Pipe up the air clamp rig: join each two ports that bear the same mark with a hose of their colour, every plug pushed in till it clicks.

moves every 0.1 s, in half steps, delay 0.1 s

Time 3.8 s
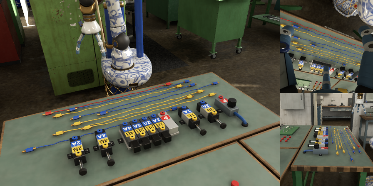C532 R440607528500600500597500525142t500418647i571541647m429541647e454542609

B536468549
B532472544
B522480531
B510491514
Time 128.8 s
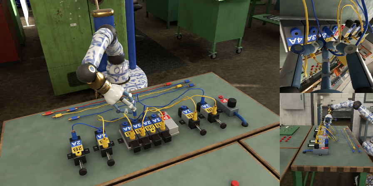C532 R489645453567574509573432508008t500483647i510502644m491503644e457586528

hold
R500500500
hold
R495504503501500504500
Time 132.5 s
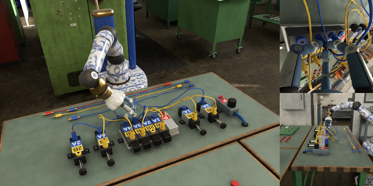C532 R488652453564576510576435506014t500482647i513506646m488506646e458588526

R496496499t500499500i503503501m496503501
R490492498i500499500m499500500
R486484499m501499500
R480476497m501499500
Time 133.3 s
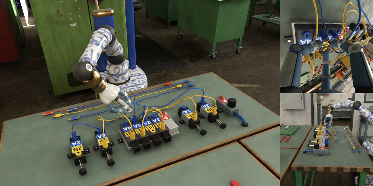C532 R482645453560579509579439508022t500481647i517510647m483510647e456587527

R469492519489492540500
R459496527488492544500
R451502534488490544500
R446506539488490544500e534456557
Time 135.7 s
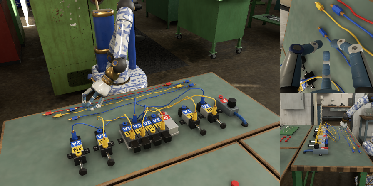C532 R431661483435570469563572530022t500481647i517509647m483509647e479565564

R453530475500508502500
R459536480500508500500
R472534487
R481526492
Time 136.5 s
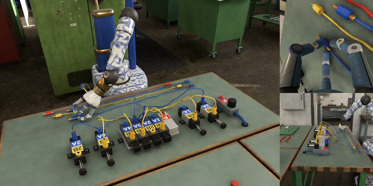C532 R420671477433569473564572526020t500481647i517507646m484507646e483573550

Ri500504501m499504501
Ri500505501
Rt500502500i490497500m510497500
Ri485495494m516495494
Rt500501500i487496494m513496494
R498500500i492499497m508500497
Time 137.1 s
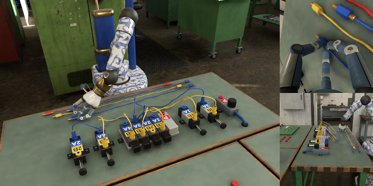C532 R419672477433569473564572526009t500483647i510503645m490503645e483573550

Ri492501498m507501498
hold
Ri492500497
hold
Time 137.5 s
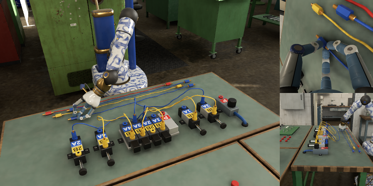C532 R419672477433569473564572526009t500483647i510504645m490504645e483573550

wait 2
R500486500
R500470500500502500500
R502450500499504494500
R509436498497508487500
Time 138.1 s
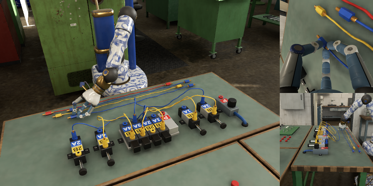C532 R419667477433570474565572525010t500483647i509504645m490505646e482571552

R519416496495512476500
R532404495496518466500
R549400493495520458500
R564402488494522455500
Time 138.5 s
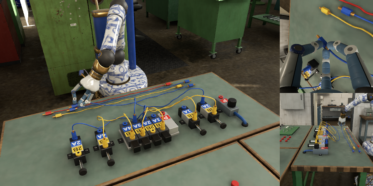C532 R425649477446581477580558516010t500483647i509504645m490505646e471564562

R579410486494522455500
R590420484494522455500
R601430482494522455500
R607440480494522455500
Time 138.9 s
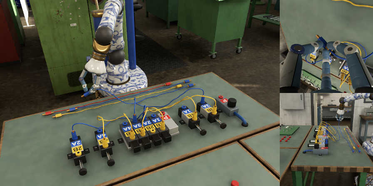C532 R443631474471593480595530500010t500483647i509504645m490505646e466561567

R612452479494522455500
R614462479494522455500
R613476481494522455500
R613488481494522454500
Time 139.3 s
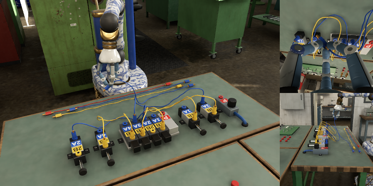C532 R468621470498598478599499483010t500483647i509504645m490505646e467562565

R609500480492522453500
R605512481492522455500
R596528483494522455500
R588542485494522454500
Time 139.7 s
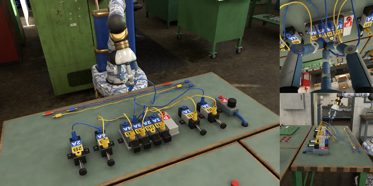C532 R491622466524593472589467469010t500483647i509504645m490505646e468562565

R575558489492522453500
R561570492492522455500
R543572493494520462500e503502497
R526568496497516470500
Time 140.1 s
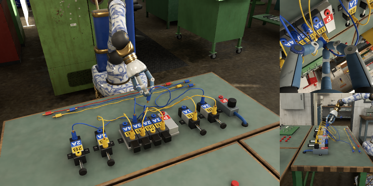C532 R507634464547580463568440458010t500483647i509504645m490505646e468562565

R513558499497510479500
R502546500499506487500
R500534500499504496500
R502524500
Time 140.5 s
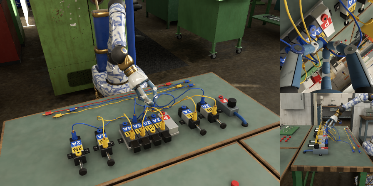C532 R509644463554573458557431455010t500483647i509504645m490505646e468563563

R500512500
hold
hold
hold
R499502506501500496500
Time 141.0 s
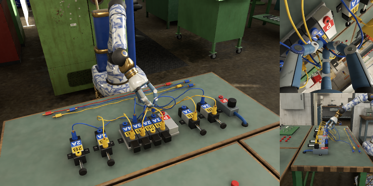C532 R509647463554572457557431455010t500483647i509504645m490505646e468563562

R497506512499500494500
R498508508
R502510500500500498500
R501510494
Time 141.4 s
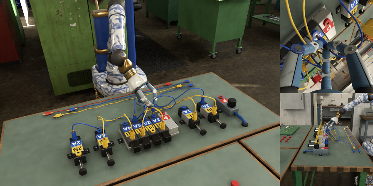C532 R509648464556571457555429455010t500483647i509504645m490505646e468563562

R501508494
R501508496
R500508500
hold
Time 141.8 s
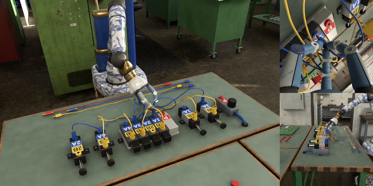C532 R510650463556571457555429455010t500483647i509504645m490505646e468564560

hold
R500502498
hold
R500502500
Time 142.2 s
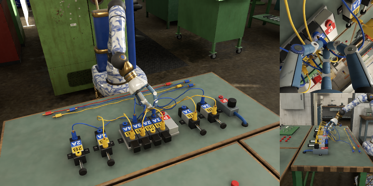C532 R509650464556571457554429455010t500483647i509505645m490505646e468564560

hold
hold
hold
hold
R500510500
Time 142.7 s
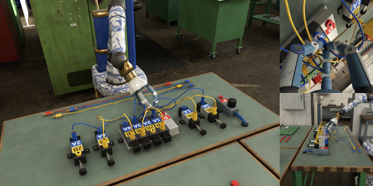C532 R509650464556571457554429455010t500483647i509505645m490505646e468564560

R498518501
R498524501
R498528501
R497528503i492495496m507495496
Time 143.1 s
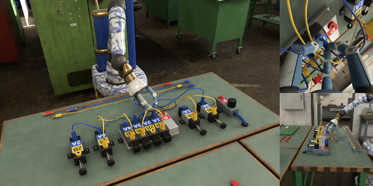C532 R509653464557570457554429455013t500483647i509509646m490509646e468564559

R497532503i493492496
R498536501i493492496m507492496
R498540501
hold
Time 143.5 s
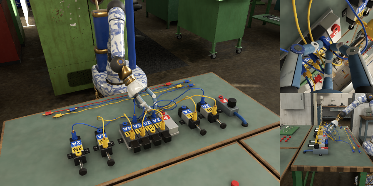C532 R508655465557569456554428456019t500483647i509514646m490515646e468565558

hold
R505516495
R510506494
R512498493
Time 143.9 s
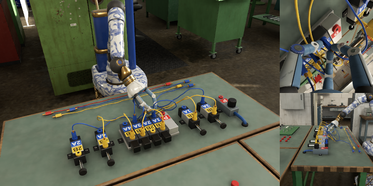C532 R508655465557569456554428456019t500483647i509515646m490515646e467565558

R510492492
R508490494i493493497m507493497
R505492497i493497497m507498497
R502494499i494499498m507501498
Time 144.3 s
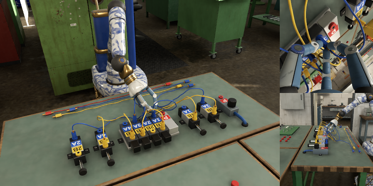C532 R509654464557571457554429455011t500483647i509506645m490506645e468565559

Rm507502498
Ri495499498
Ri494498498
Ri506505501m494504501
Rt500498500i509508501m492506501
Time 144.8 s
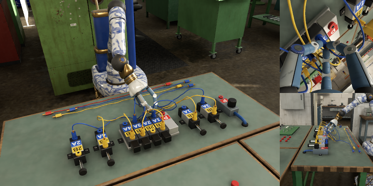C532 R509653464556571457555430455010t500483647i510503646m490505646e468565559

R500498500i509508501m491506501
R495496503i504503501m495503501
R490490506m499500500
R485484511i499499500m501499500
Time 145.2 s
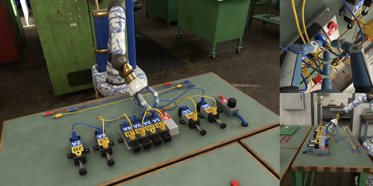C532 R509652464556571457555429455025t500481647i518511647m482511647e468564559

R482478514
R479468518502502499500
R479462522509506498500
R489468522517516496500
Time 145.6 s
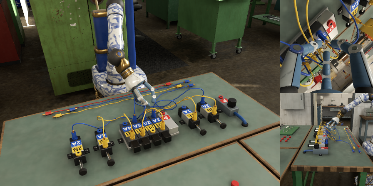C532 R505646467556571458553430453023t500481647i517510647m483510647e466562564

R501476521526524496500
R511482525532530495500
R515484532534532494500
R522488540535534492500
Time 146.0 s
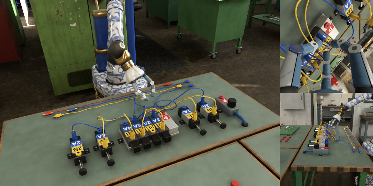C532 R505642473552577462541439432023t500481647i517510647m483510647e465560570

R525490545535534492500
R529494550535534492500
R535496553535534492500
R538502558537532492500
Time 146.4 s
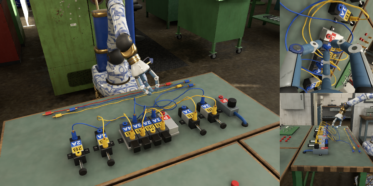C532 R511640483548583470518457411023t500481647i517510647m483510647e464559576

R539504560537532492500
R543506563537534492500
R545508564535534492500
R546510566535532492500
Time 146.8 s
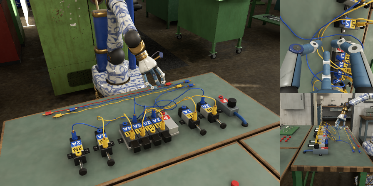C532 R520641496546587481493482402023t500481647i517510647m483510647e464558580

R548512567537532492500
R550514567537534492500
R548516567535534492500
R547518564535532492500
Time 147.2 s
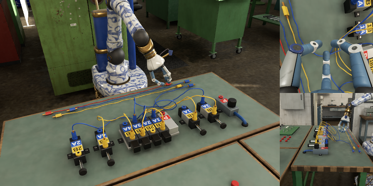C532 R530644511547588492469508405023t500481647i517510647m483510647e463558582

R547520562535532492500
R548520560537532492500
R546520560537532492500
R543522553535534490500
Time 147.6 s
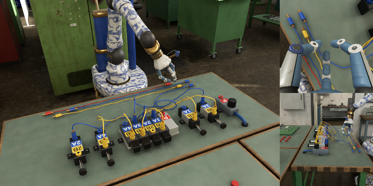C532 R540648525551586503449533421023t500481647i517510647m483510647e465558583

R540524550535534492500
R537524545535532492500
R536524541535532492500
R531524536535532492500
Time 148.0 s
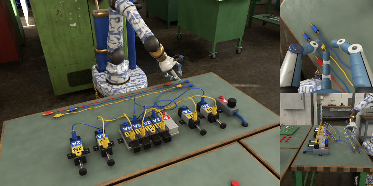C532 R548653535558581511434554447023t500481647i517510647m483510647e467558582

R524522528533532491500
R518520521528528492500
R513516513522520495500
R508514508515512497500
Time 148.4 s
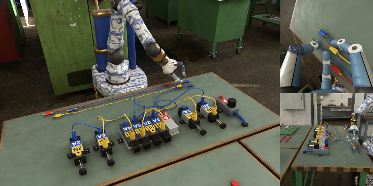C532 R553658541565575515429566476023t500481647i517510647m483510647e470559579

R507512504509508498500
hold
R500502500
hold
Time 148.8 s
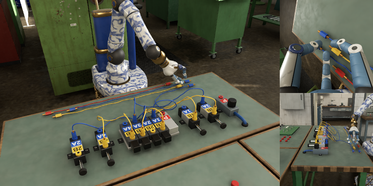C532 R555660542566573516429568483023t500481647i517510647m483510647e472560578

hold
R521512507
R540524511500500498500
R543534510e543512481
R533538508e543514483
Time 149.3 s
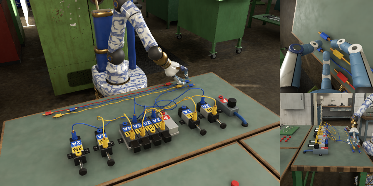C532 R559662543566573516429568483023t500481647i517510647m483510647e475561576

R523536507
R514528503
R506520501
R504514501
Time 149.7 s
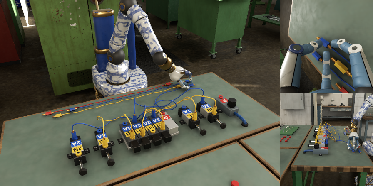C532 R564669545567573516429568483023t500481647i517510647m483510647e483563573

hold
R504506501
Ri501504501m499504501
Ri501505502m499505502
Rt500502500i490497500m510497500
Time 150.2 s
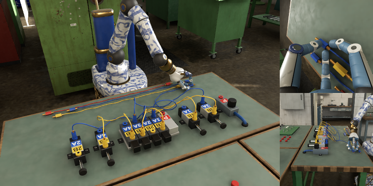C532 R565671544567573516429569483019t500481647i516507645m484506645e484564572

Ri485494495m515495495
Ri487495495m513496495
Ri493500497m508500497
Ri492501497m507501497
Rt500502499
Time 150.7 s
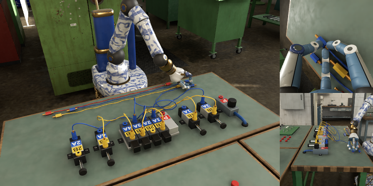C532 R565671545567573516429569483009t500483646i510504645m490503645e484564572

Ri493501497
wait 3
R498488500
R498472500
R500454498496496507500t500499501
R500442492491494514500i493499497m507499497
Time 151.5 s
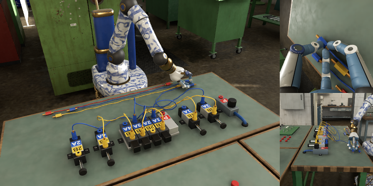C532 R565669545567573516429569483009t500484646i509505645m491504645e482563573

R499430479484490525500i491497496m509498496
R497420467478486532500i490496495m510497495
R495418452475486537500m511497495
R491420440474486539500t500500499i490497495
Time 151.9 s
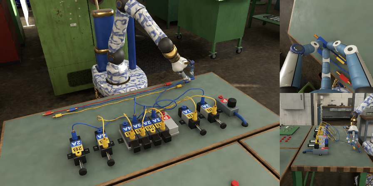C532 R564655541553584512421554471009t500482647i509504645m491504645e478560579

R488426429474486541500
R487432423474486541500
R486440419474486541500
R487448415474486541500
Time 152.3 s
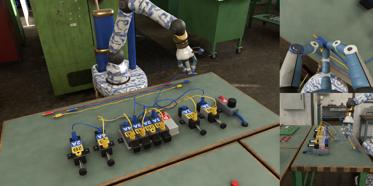C532 R562641529530595501414527456009t500482646i509504645m492504645e483562578

R487458413474486539500
R485468412474484539500
R485480414474484541500
R486492417474484541500
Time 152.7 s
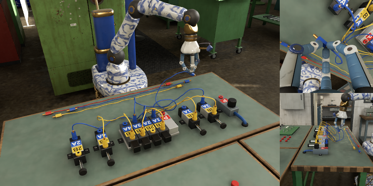C532 R558630508499598482418490444009t500482646i509504645m492504645e496569572

R489506424474484541500
R490518430476484540500
R492532439476484540500
R493546449474484539500
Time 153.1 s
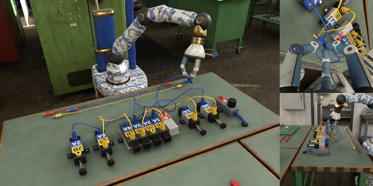C532 R554630491475590464432457441009t500482646i509504645m492504645e508579566

R496554464477486536500
R497556477481488530500
R499550487487490522500
R499538494491494514500
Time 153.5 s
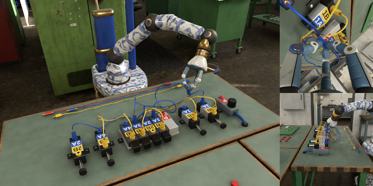C532 R553640481459574447452433444009t500482646i509504645m492503645e516586567

R500528498
R500522500
R500512500
hold
